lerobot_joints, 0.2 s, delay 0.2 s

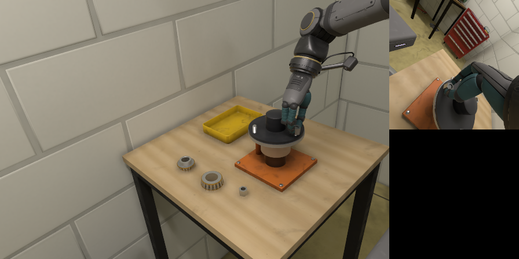R joints -25 10 -38 108 42 80 -121, 399 39 129, 0 -1 -100, -7 100 -1, 6, tips 14 25 104, 13 50 105, 5 37 58. Torso joints 449. Base. Camera 67 562 504, 69 -52 -51, -65 -75 -12
{"j1.pos": -24.7, "j2.pos": 10.2, "j3.pos": -37.8, "j4.pos": 108.0, "j5.pos": 41.6, "j6.pos": 80.2, "j7.pos": -120.8, "grip.pos": 7, "thumb_x.pos": 14.1, "thumb_y.pos": 25.5, "thumb_z.pos": 104.0, "index_x.pos": 13.1, "index_y.pos": 50.3, "index_z.pos": 104.7, "middle_x.pos": 5.0, "middle_y.pos": 37.2, "middle_z.pos": 57.8, "t1.pos": 449.5, "forward.pos": 0.0, "left.pos": 0.0, "turn_left.pos": 0.0}

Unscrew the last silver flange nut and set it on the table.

{"j1.pos": -21.2, "j2.pos": 25.7, "j3.pos": -28.3, "j4.pos": 87.7, "j5.pos": 26.6, "j6.pos": 104.5, "j7.pos": -158.0, "grip.pos": 0, "thumb_x.pos": 13.6, "thumb_y.pos": 39.7, "thumb_z.pos": 99.9, "index_x.pos": 15.2, "index_y.pos": 36.9, "index_z.pos": 99.8, "middle_x.pos": 4.9, "middle_y.pos": 37.2, "middle_z.pos": 54.9, "t1.pos": 449.6, "forward.pos": 0.0, "left.pos": 0.1, "turn_left.pos": 0.0}
